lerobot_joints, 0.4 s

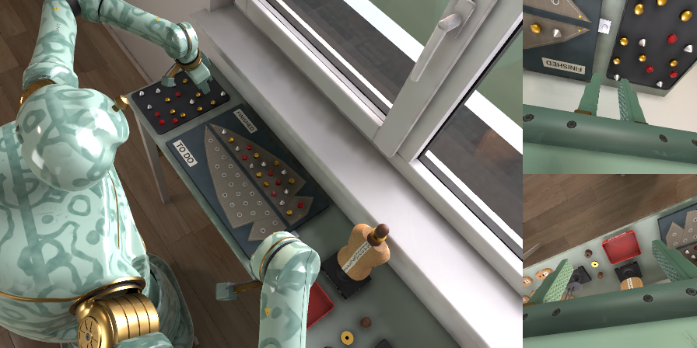R joints 147 71 -103 130 -106 130 -166, 342 -298 1094, 0 0 -100, 0 100 0, 110. L joints 126 75 -121 122 103 -87 84, 467 366 919, 26 6 -96, -18 98 1, 25. Torso joints 257. Base. Camera 202 -416 1847, 27 42 -87, 90 -44 7
{"right_j1.pos": 146.7, "right_j2.pos": 70.9, "right_j3.pos": -103.4, "right_j4.pos": 129.8, "right_j5.pos": -106.2, "right_j6.pos": 129.8, "right_j7.pos": -166.0, "right_grip.pos": 100, "left_j1.pos": 125.6, "left_j2.pos": 75.0, "left_j3.pos": -120.6, "left_j4.pos": 122.3, "left_j5.pos": 102.8, "left_j6.pos": -86.6, "left_j7.pos": 84.4, "left_grip.pos": 23, "t1.pos": 256.7, "forward.pos": 0.0, "left.pos": 0.0, "turn_left.pos": 0.0}

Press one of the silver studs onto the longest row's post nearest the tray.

{"right_j1.pos": 146.7, "right_j2.pos": 70.9, "right_j3.pos": -103.4, "right_j4.pos": 129.8, "right_j5.pos": -106.2, "right_j6.pos": 129.8, "right_j7.pos": -166.0, "right_grip.pos": 100, "left_j1.pos": 111.9, "left_j2.pos": 73.8, "left_j3.pos": -121.5, "left_j4.pos": 113.7, "left_j5.pos": 76.1, "left_j6.pos": -64.8, "left_j7.pos": 80.3, "left_grip.pos": 23, "t1.pos": 256.7, "forward.pos": 0.0, "left.pos": 0.0, "turn_left.pos": 0.0}
